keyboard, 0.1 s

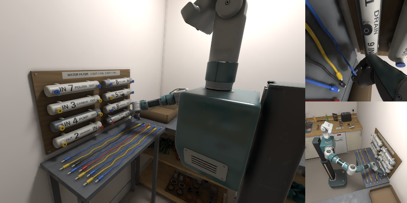R -100 458 1083, 43 73 53, -79 2 61, 1, tips 15 36 124, 16 60 126, 7 45 63, -10 43 56, -22 42 51. Base. Camera 505, 1 27 96, 100 -5 0

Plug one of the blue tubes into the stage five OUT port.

> d2 r10 s1 q4 l1 x1
